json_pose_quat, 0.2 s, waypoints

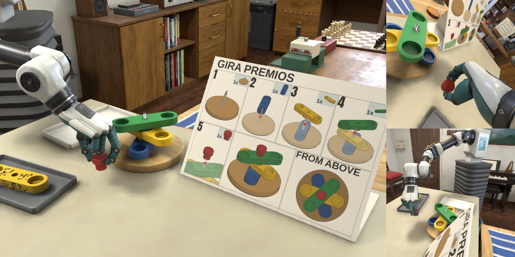R 391 -677 74, 0 0 -100, 97 -26 0, 30, tips 15 25 124, 23 70 125, 6 69 125, -10 41 57, -21 40 52. Base. Camera 531 -1498 544, 8 89 -44, 100 -10 0
{"arm": {"position": [0.391, -0.677, 0.074], "rotation": [0.002, 0.794, 0.608, 0.000], "gripper": 0.030, "thumb": [0.015, 0.025, 0.124], "index": [0.023, 0.070, 0.125], "middle": [0.006, 0.069, 0.125], "ring": [-0.010, 0.041, 0.057], "little": [-0.021, 0.040, 0.052]}, "base": [0.000, 0.000, 0.000]}

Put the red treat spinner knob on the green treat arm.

{"arm": {"position": [0.401, -0.665, 0.104], "rotation": [0.001, 0.752, 0.659, 0.001], "gripper": 0.014, "thumb": [0.016, 0.044, 0.119], "index": [0.023, 0.059, 0.122], "middle": [0.005, 0.060, 0.122], "ring": [-0.011, 0.042, 0.056]}}
